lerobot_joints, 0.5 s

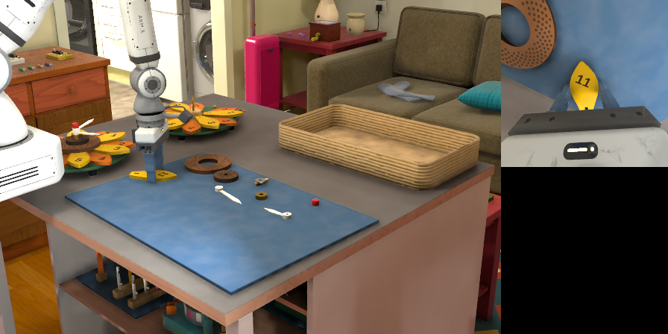R joints 25 38 137 -3 5 34, 374 -146 20, 0 -1 -100, -84 -55 0, 53. Torso joints 546. Base. Camera -577 -1378 625, 67 65 -36, 69 -73 -2
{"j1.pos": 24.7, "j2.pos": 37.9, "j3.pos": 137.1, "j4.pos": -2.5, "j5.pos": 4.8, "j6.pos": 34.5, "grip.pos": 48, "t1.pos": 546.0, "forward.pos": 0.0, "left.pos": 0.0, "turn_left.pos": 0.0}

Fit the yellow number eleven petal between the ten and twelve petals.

{"j1.pos": 24.2, "j2.pos": 34.6, "j3.pos": 137.4, "j4.pos": -1.8, "j5.pos": 7.8, "j6.pos": 34.0, "grip.pos": 38, "t1.pos": 546.0, "forward.pos": 0.0, "left.pos": 0.0, "turn_left.pos": 0.0}
